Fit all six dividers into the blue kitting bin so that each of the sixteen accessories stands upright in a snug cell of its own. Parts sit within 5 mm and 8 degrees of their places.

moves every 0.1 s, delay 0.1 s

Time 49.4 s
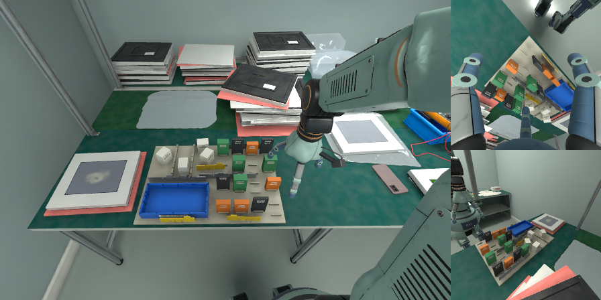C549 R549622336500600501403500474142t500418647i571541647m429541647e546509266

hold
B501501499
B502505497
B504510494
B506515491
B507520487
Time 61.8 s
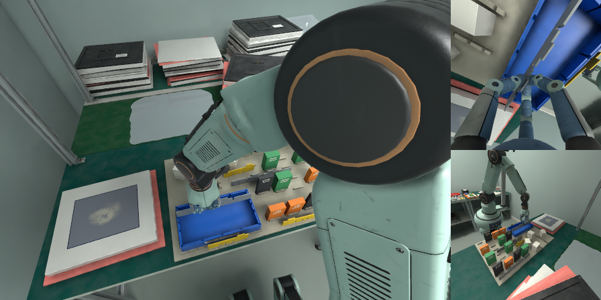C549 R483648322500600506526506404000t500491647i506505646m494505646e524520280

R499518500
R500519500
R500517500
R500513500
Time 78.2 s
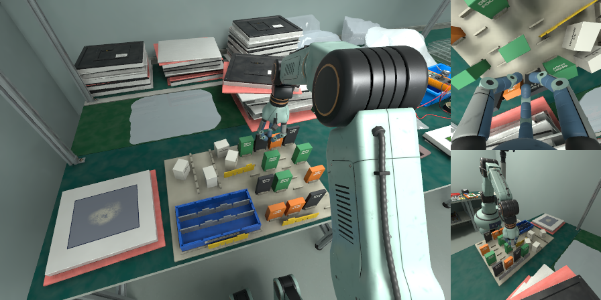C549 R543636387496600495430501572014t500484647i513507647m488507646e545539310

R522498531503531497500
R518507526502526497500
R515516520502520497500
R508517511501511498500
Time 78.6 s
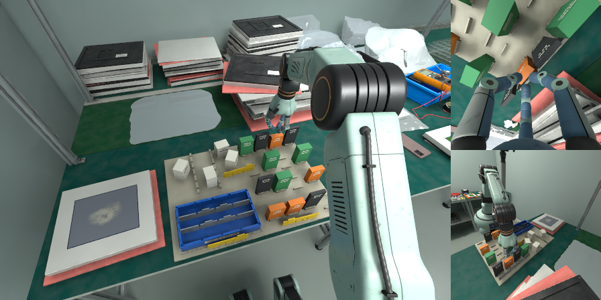C549 R552638400500600500467500594014t500485647i513507647m488507646e548547317

R503514504501504499500
R500509501501501500500
hold
hold
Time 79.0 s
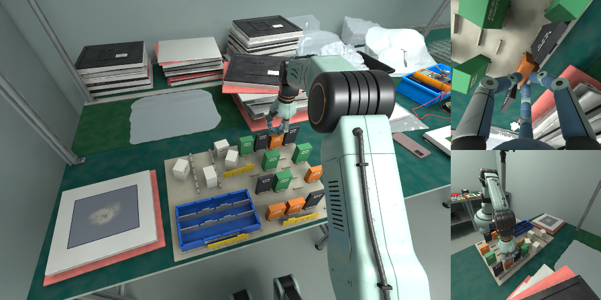C549 R553643402500600501473499596014t500485647i513507647m488507646e549552320

hold
R500501500t500488500i510506500m489506501
R500503500t500482500i516509500m484509501
R500505500t500485500m486508500
R500507500
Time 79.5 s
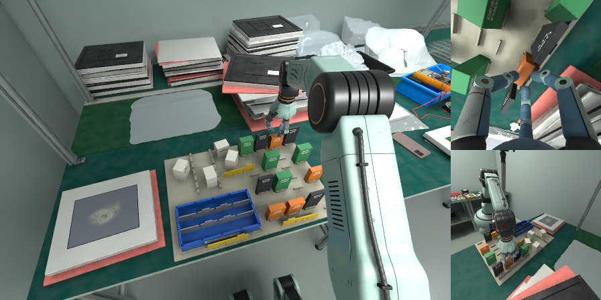C549 R553643402500600501473499596032t500474647i520511647m480512647e549552320

R500512500
R500517500
R500517501
R500514500
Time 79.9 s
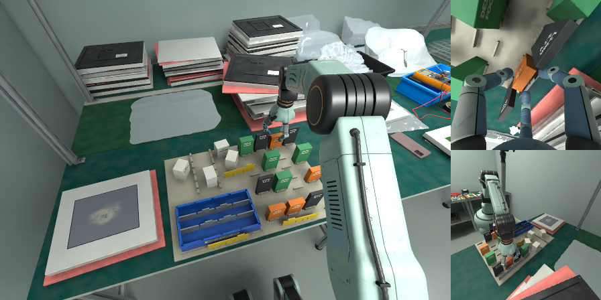C549 R553649402500600501473499596049t500467647i529516647m472516646e549554321

R500508500500500501500
hold
hold
hold
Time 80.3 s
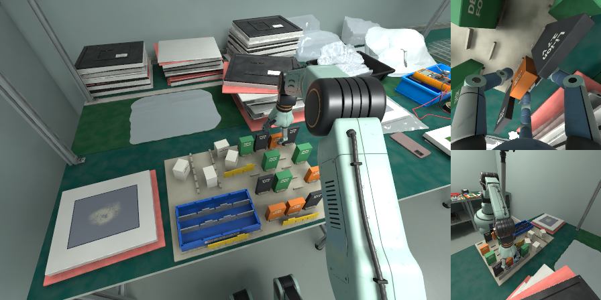C549 R553652402500600501473499596050t500467647i529516647m472516646e549556322

Rt500505500i494497499m504498500
hold
Rt500505500i495497500m504498500
Rt500505500i496498500m504498500
Rt500505500i496498500m504498500
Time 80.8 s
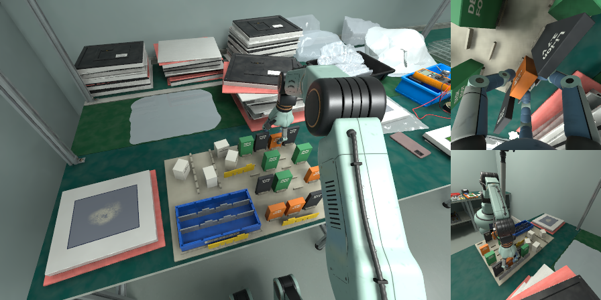C549 R553652402500600501473499596040t500472647i524514646m475515646e550556322

Rt500505500i495498500m504497500
Rt500505500i496498500m504497500
Rt500505500i496497500m504497500
Rt500500499i498498500m504497500
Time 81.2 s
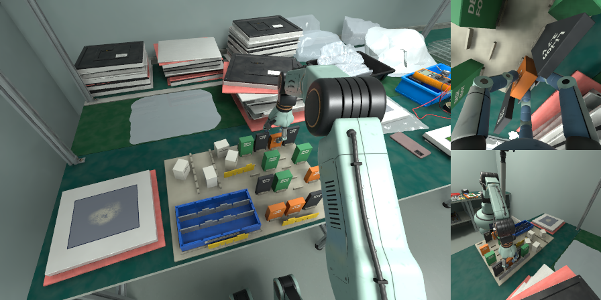C549 R553652402500600501473499596030t500477647i519512647m479512647e550556322

Ri500499500m505497500
Rt500500499
Rt500503499i497498499m502499499
Rt500507498i493495497m504497497
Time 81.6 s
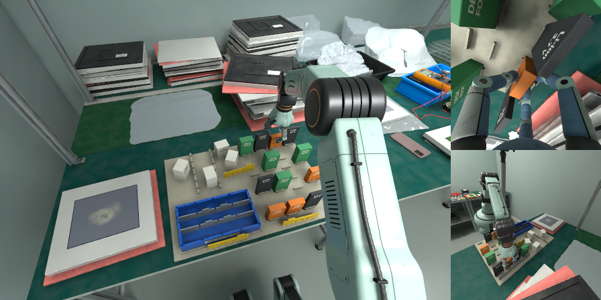C549 R553652402500600501473499596027t500476647i519511647m483510647e550556322

Rt500509497i491494496m506495496
R500497500498500499500
R500492500496500499500i495495497
R500483500495500499500t500507498i497495498m504495498
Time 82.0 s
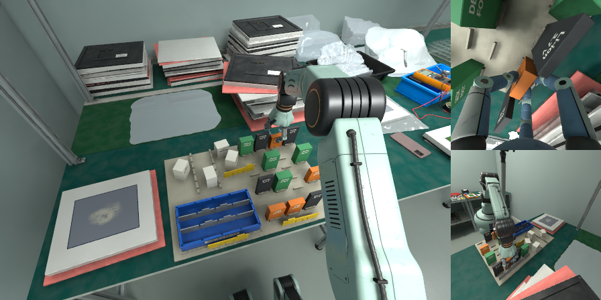C549 R553652402500600500473500596021t500478646i514510646m485510645e549556323

R500472500496500499500i495495497m505495497
R500464500
R500459500
R500458500499500500500
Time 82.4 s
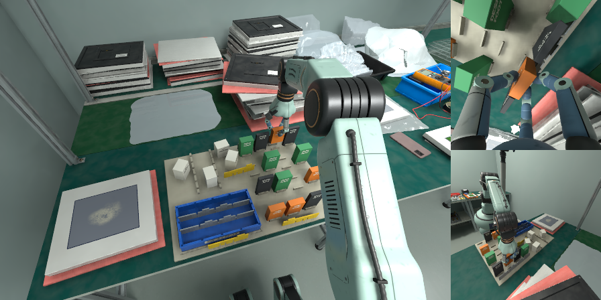C549 R553641402501600495473506596020t500478647i513510645m487509645e549555322

R499459500
R495466495
R488475487
R480487480
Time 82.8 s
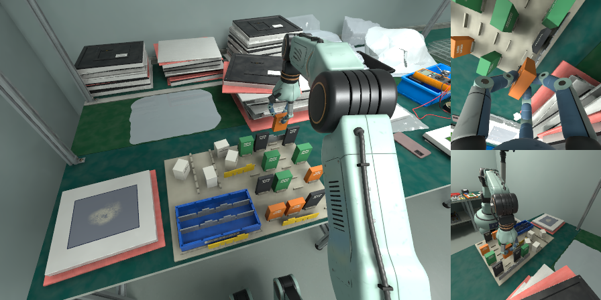C549 R552624401501600494473506596020t500478647i513509645m487509645e549550319

R475498475
R470506470
R464510463
R460512459
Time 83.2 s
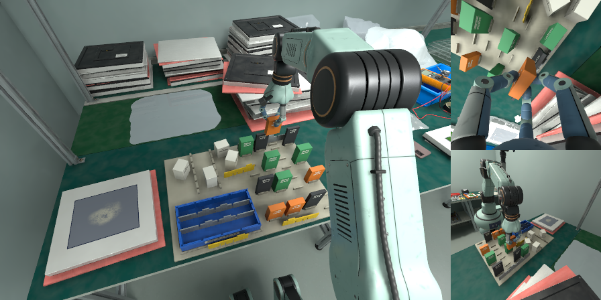C549 R542622390501600494473506596020t500478647i513509645m487509645e544539310

R460512459
R461512460
R463514462
R466519465499500499500
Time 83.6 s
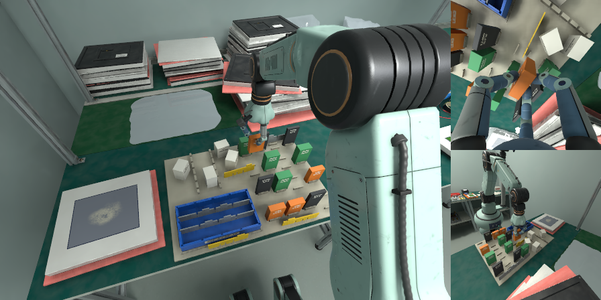C549 R524627373501600494473506596020t500478647i512509645m487509645e538529299

R472526471
R479533479
R487536487
R494531493
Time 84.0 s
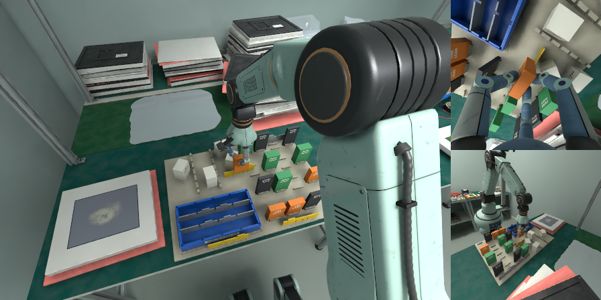C549 R512639360503600494473507596020t500478647i512509645m487509645e532527296

R498521498
R500513499
R500505500
hold
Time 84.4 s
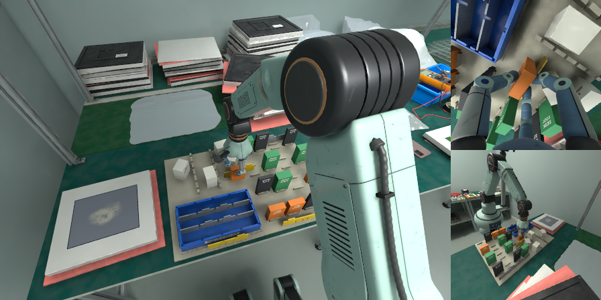C549 R510649358502600493473507596019t500478647i512509645m487509645e530531300

hold
hold
R500503500499500501500
R500507500498500502500
R500509501498500502500t500508497i497495498m503495498
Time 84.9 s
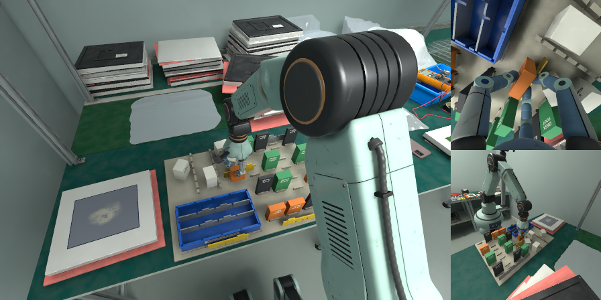C549 R510650358502600493473507596019t500478647i512509645m487509645e530531300

R500508500
R500505500
hold
R500500500
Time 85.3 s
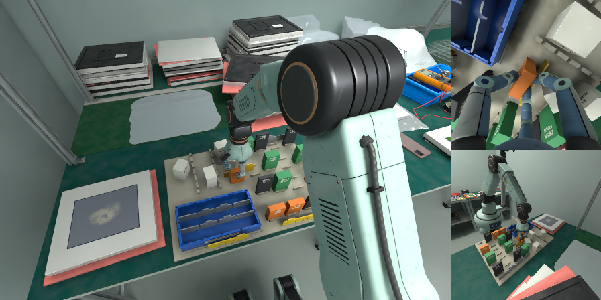C549 R510653358500600491473509596019t500478647i513509645m487509645e530533302

hold
Rt500506498i498496499m502496499
Rt500502499i499499499m501499499
Rt500499500i501501500m499501500
Rt500497500i503502500m497502500
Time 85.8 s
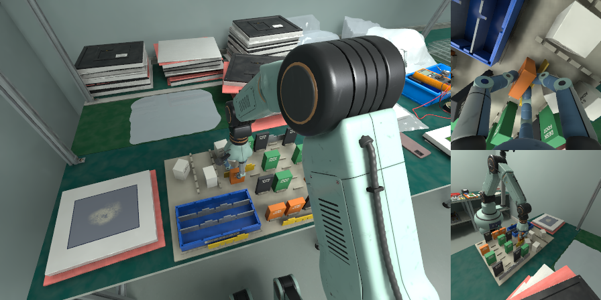C549 R510653358500600491473509596021t500477647i513510645m487510645e530533302

Rt500495500i505502500m495502500
Rt500493499i510504501m491504501
Rt500497499m492503501
Rm494502501
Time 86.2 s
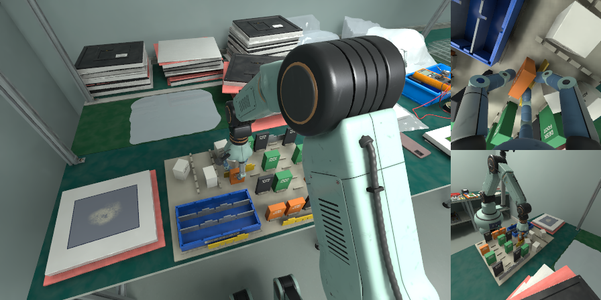C549 R510653358500600491473509596034t500471647i520513645m481513645e530533302

R500499500t500501500i503501501
R500494500m498500501
R500486500
R502476502i501500500
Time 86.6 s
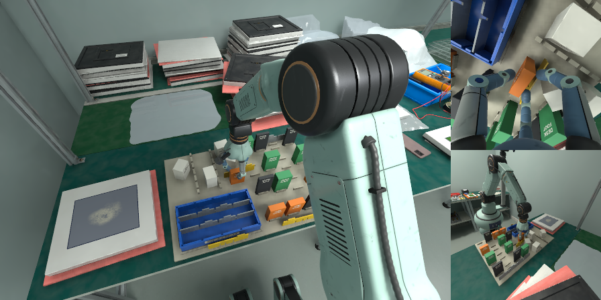C549 R510651358500600491473509596040t500471646i524515647m476514646e530533302

R504469505
R510472513501500500500
R517479522
R524488531501499500500
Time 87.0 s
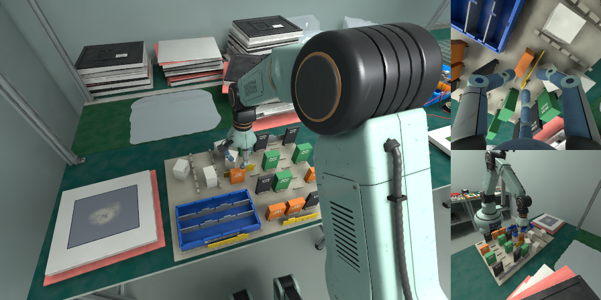C549 R513639362500600492473507596041t500471646i524515647m476514647e533529298

R528494537502500500500
R533496543503500500500
R535496545503500500500
R536496546503500500500
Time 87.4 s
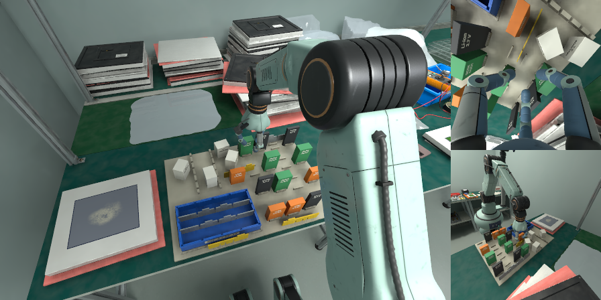C549 R526636379499600495473505596041t500471646i525515647m476514647e537534305

R536497547503500500500
R534497543503500500500
R531500540
R526509534502500500500
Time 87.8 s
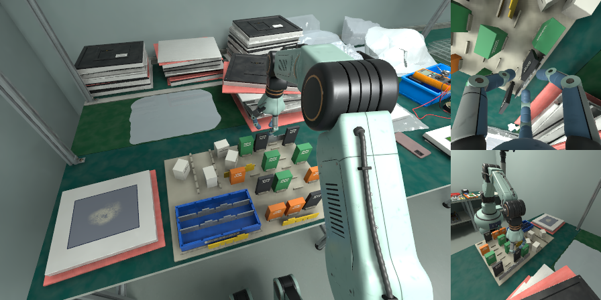C549 R542634398499600498473502596041t500471646i525515647m476514647e544545315

R521520528503500500500
R514529518
R506533508
R502527502
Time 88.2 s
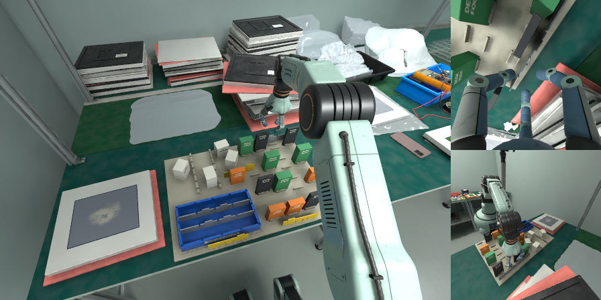C549 R550644409499600500473500596041t500471646i525515647m476514647e548559324

R500518501
R499509500
hold
hold
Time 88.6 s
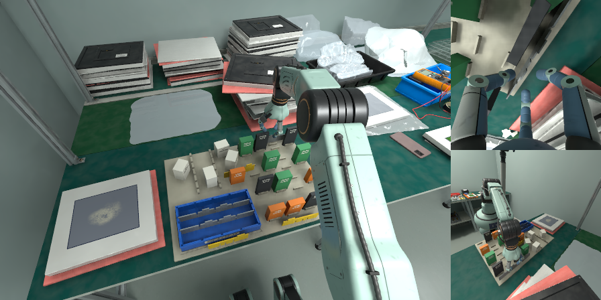C549 R550651409499600501473499596041t500471646i525515647m476514647e548563326

hold
Rt500511500i491494500m509495500
Rt500503499i496498499m504498499
Rt500503500i497498500m504498500
Rt500502500i498499500m502499500
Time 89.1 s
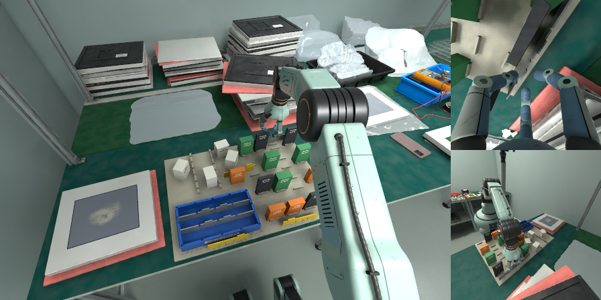C549 R550651409499600501473499596029t500478646i520512647m480511647e548563326

Rt500505499i496497498m505497498
Rt500504500i497498500m504498500
Rt500501500i498499500m502499500
Rt500503499i495497498m505497498
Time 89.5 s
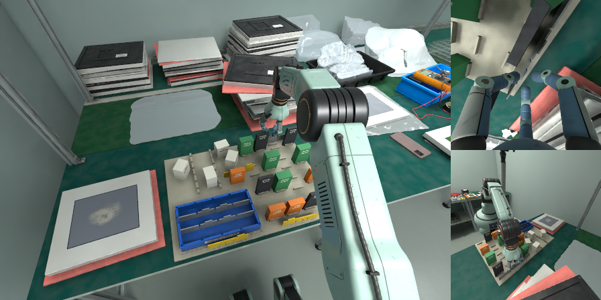C549 R550651409499600501473499596022t500480646i517510645m484509646e548563326

Rt500501500i499500500m501500500
Rt500503499i496498498m504498498
Rt500499501i501501501m499500501
Rt500503499i497498499m504498499
R501502500t500500501i501500501m499500501
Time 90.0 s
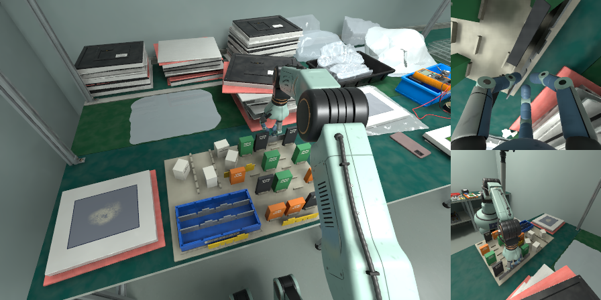C549 R550651409499600501473499596017t500482646i514508645m487508645e548563326

R501507500t500503499i496498499m504498499
R500512500t500498501i502501502m496502502
R500515500
R500515500t500498501
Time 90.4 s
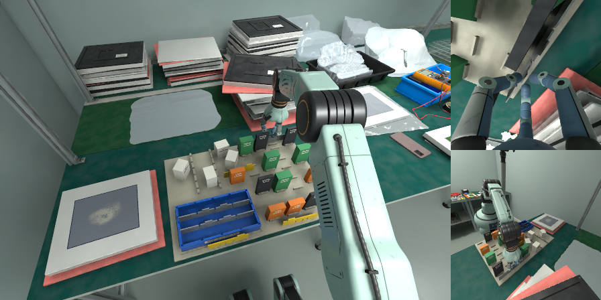C549 R550654409499600501473499596015t500483646i513508646m487507646e548564326

R500512500
R500508500
hold
hold
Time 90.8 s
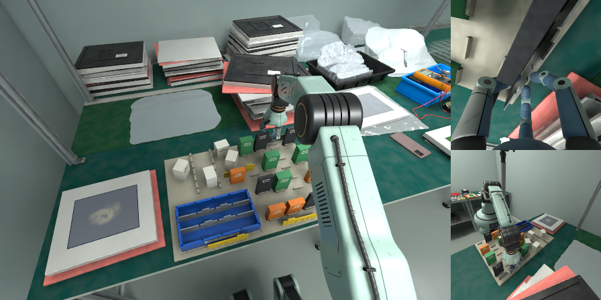C549 R550659409499600501473499596019t500482646i515509647m484509647e548567327

hold
Rt500505500i495497500m505497500
hold
Rt500505500i495497500m505497500
Rt500505500i495497499m505497499
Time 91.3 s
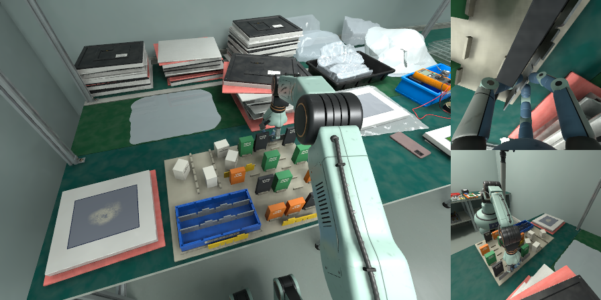C549 R550659409499600501473499596011t500486647i511507647m488507647e548567327

Rt500505500i495497500m505497500
Rt500501500i495497500m505497500
Rt500499500i495497500m500500499
Rt500505497i495497496m505497496
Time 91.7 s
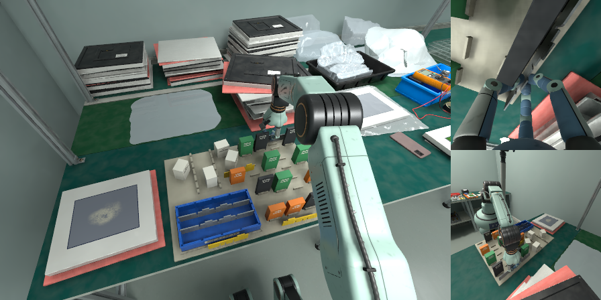C549 R550659409499600501473499596003t500488647i507505648m492505648e548567327

Rt500511495i492494493m510494493
Rt500513494i487492490m514492491
R500496500
R500490500
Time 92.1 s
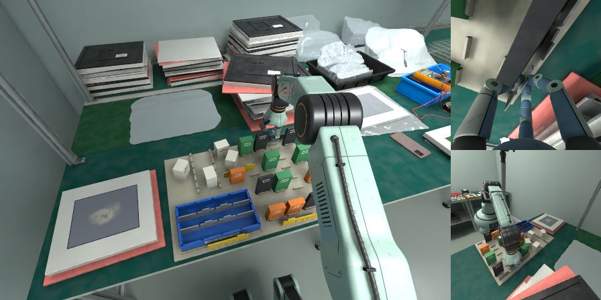C549 R550659409499600501473499596000t500490646i506504646m494505646e548567327

R500481500
R500472500i488492492
R500466500
R500464500
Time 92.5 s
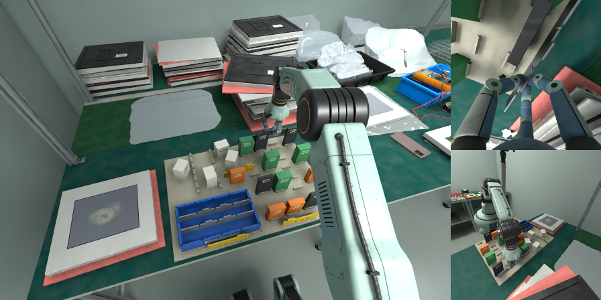C549 R550649409499600501473499596000t500490646i506504646m494505646e548563326

R499463498
R497463495
R492466487
R486473476499500500500
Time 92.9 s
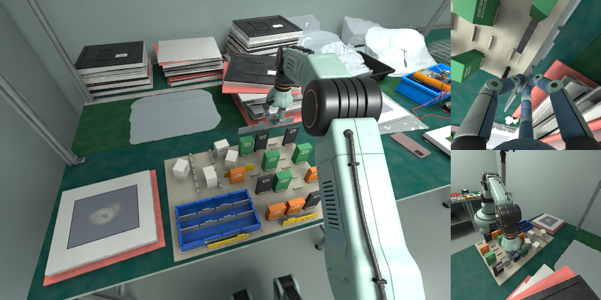C549 R549633407499600501473499596000t500490646i506504646m494505646e548556322

R480483466
R476494459499500500500
R473499453498500500500
R470500450
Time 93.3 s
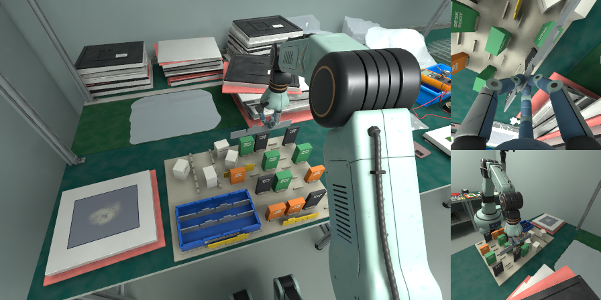C549 R540627392499600500473499596000t500490646i506504646m494505646e544540311

R470500449
R469500447498500500500
R470500448
R469500448
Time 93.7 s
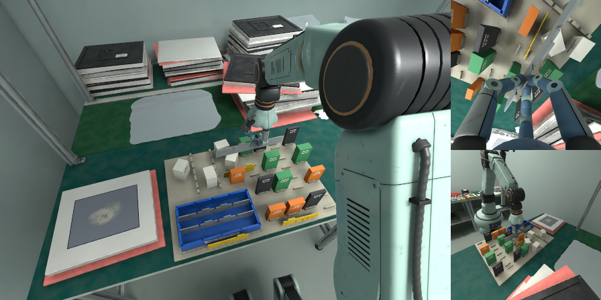C549 R526628369499600499473501596000t500490646i506504646m494505646e539526296

R469500448498500501500
R469500447
R471501450498500500500
R471501450
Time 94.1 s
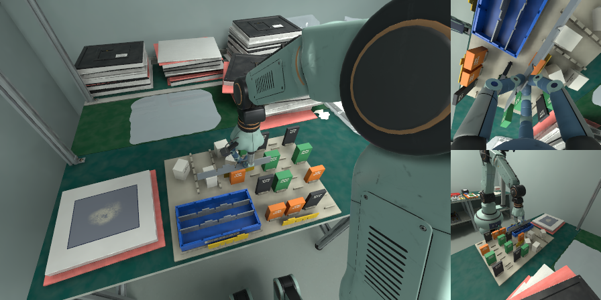C549 R513628346499600498473502596000t500490646i506504646m494505646e537518282

R473507455
R476517460498500501500
R481526468
R488533480
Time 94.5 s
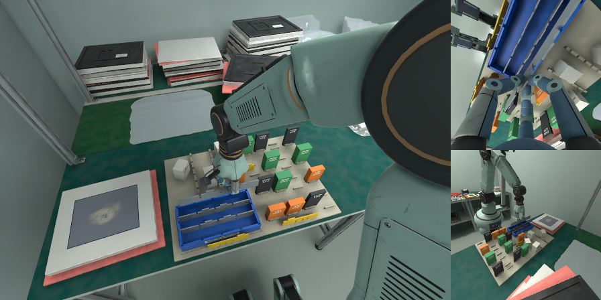C549 R501633327499600496473503596000t500490646i506504646m494505646e536514274

R494532490
R497523496
R499513498
R500505500
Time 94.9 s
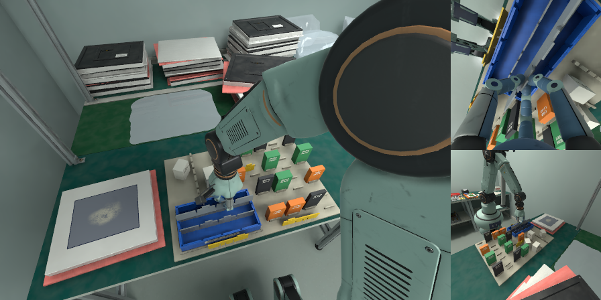C549 R499645323499600495473504596000t500490646i506504646m494505646e532517279

hold
hold
hold
R500504500500501500500
R500508500501502500500
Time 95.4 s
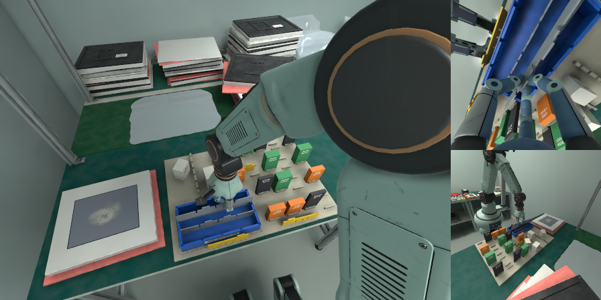C549 R499646323498600495473504596000t500490646i506504646m494505646e531518280

R500506500
R500502500
hold
hold
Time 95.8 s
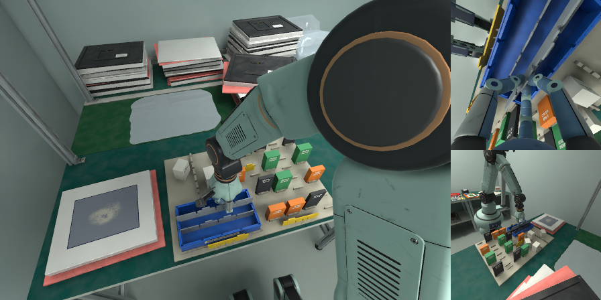C549 R499648323498600496474503597000t500490646i506504646m494505646e530518281

R500502500
R500505500
R500509500
R500512500
R500511500
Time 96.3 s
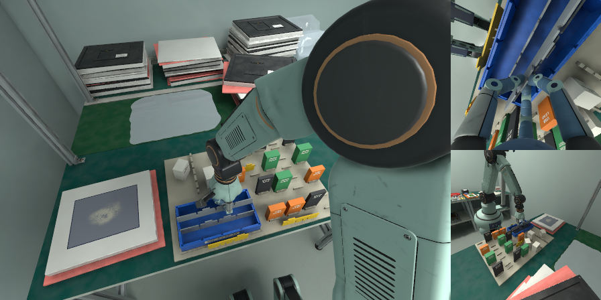C549 R499650323498600496474503597000t500490646i506504646m494505646e529519282

R500508499
hold
hold
hold
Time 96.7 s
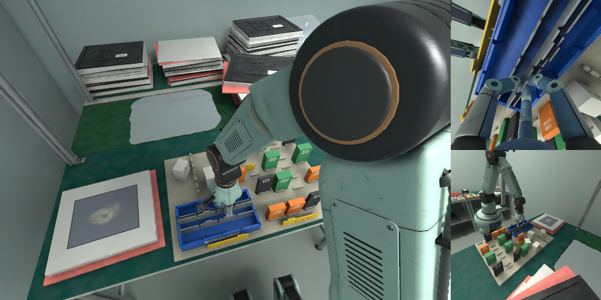C549 R499654323498600496474503597000t500490646i506504646m494505646e528521284

Rt500505497i494496496m506496496
Rt500501500i499500500m501500500
Rt500498500i502501500m498501500
Rt500496500i504502500m496502500
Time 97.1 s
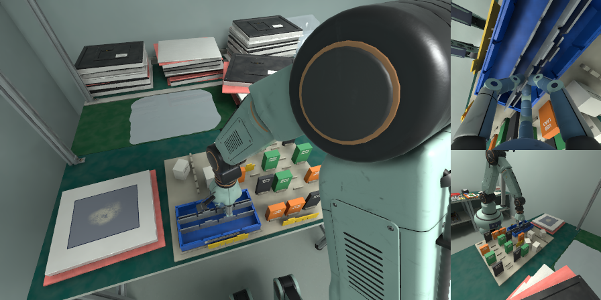C549 R499654323498600496474503597002t500489647i506505647m493505646e528521284

Rt500496499
hold
Rt500499500i503501500m498501500
Ri503501500m498501500
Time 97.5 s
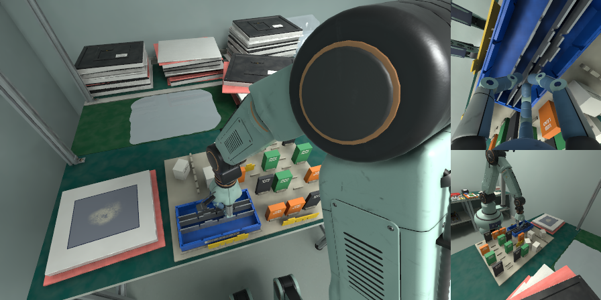C549 R499654323498600496474503597010t500485646i510507646m490507646e528521284

R500497500
R500492500m498500501
R500488500
R500487500
